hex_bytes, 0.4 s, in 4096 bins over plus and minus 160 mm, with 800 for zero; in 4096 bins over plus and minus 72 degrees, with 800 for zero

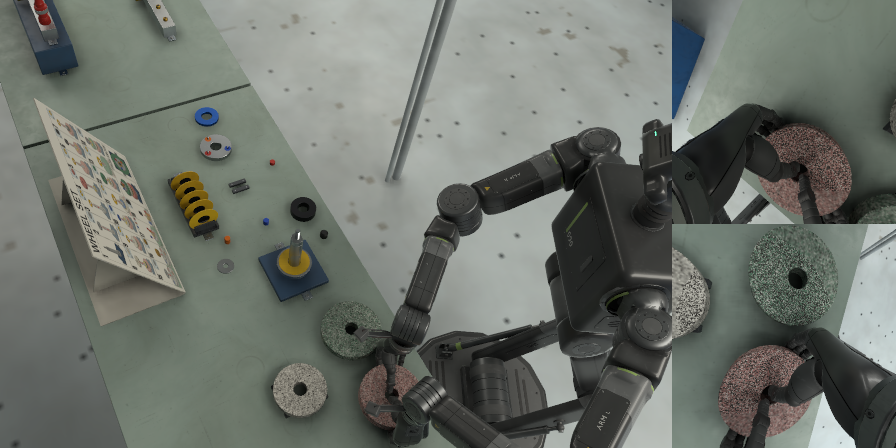R 279 1411 529, 5 79 -61, -10 61 78, 52, tips 15 14 125, 21 81 125, 4 80 125, -13 82 122, -28 83 109. L 290 1410 444, -9 79 61, -10 -62 78, 52, tips 15 -14 125, 21 -81 126, 4 -80 126, -13 -82 122, -27 -82 109. Base. Camera 2294, 9 82 56, 99 -11 0

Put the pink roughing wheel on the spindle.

80D7FB7A683880A8028B68018478007F680F7FD7FF7BB80080082D8027FF7C180080880A7A47C78057F78457FE7BF8007F47D77F98008008007FE7C98027FF8527FF800800800
